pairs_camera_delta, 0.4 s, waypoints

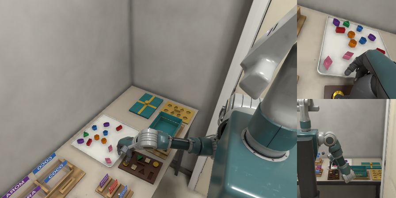R -123 276 888, -24 85 47, -64 -51 58, 27, tips 15 17 125, 15 75 126, 7 43 69, -10 42 61, -22 39 55. Base. Camera 1628, 4 -78 -63

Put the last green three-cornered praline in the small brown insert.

position x=-96 y=-54 z=+45 rotation rx=+10.7 ry=-11.9 rz=-20.0 grip=-1 thumb thumb_x=-1 thumb_y=+1 thumb_z=-1 index index_x=+0 index_y=+0 index_z=+0 middle middle_x=-1 middle_y=+0 middle_z=+5 ring ring_x=+0 ring_y=+0 ring_z=+4 little little_x=+0 little_y=-1 little_z=+3 | base forward=+0 left=+0 turn_left=+0.0
